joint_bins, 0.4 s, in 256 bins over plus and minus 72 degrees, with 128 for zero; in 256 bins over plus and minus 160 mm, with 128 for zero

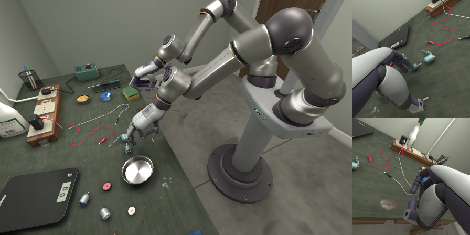R joints -21 55 87 -96 25 102, 703 9 98, 14 9 -99, 99 -2 13, 0, tips 18 36 113, 25 67 114, 5 36 98, -11 31 88. L joints -2 47 97 -99 33 111, 685 245 53, 6 -1 -100, -89 -46 -4, 84, tips 17 -2 137, 27 -102 138, 6 -103 138, -11 -30 88. Camera 593 657 524, -5 -73 -68, -100 8 0

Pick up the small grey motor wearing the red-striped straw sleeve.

128 128 128 128 128 128 1 128 128 128 128 128 128 128 128 128 128 128 128 141 130 115 125 98 113 125 128 117 128 127 138 128 128 141 128 128 128 128
